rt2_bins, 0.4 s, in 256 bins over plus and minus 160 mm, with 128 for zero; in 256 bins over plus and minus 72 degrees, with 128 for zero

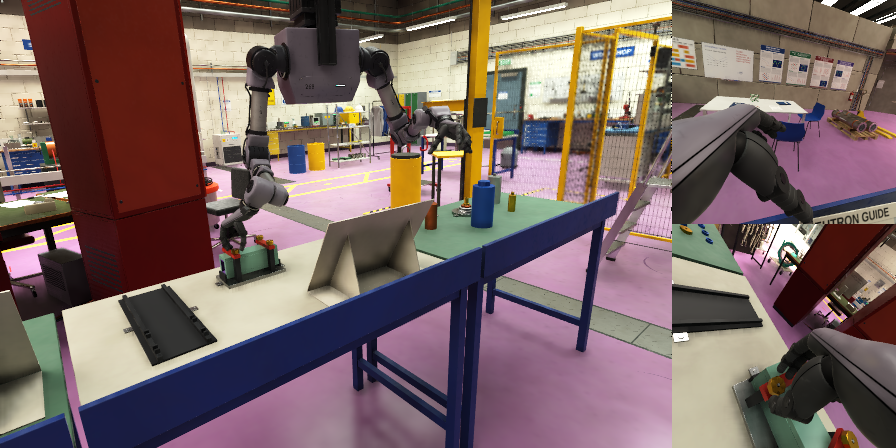R 238 -417 135, 0 -1 -100, -65 -76 1, 33, tips 15 23 124, 23 71 125, 5 71 125, -11 40 66, -27 38 59. L 459 262 427, 40 -63 -66, -92 -32 -24, 96, tips 15 12 123, 26 -105 124, 5 -106 125, -16 -106 122, -40 -102 103. Base. Camera 1544 -568 569, -89 35 -28, 38 92 -4

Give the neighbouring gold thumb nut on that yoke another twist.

0 126 128 138 128 129 152 158 128 126 129 128 129 128 128 130 128 128 128 128 128 128 128 128 128 128 128 128 128 0 128 128 128 128 128 128 128 128 128 128 128 128 128 128 128 128 128 128
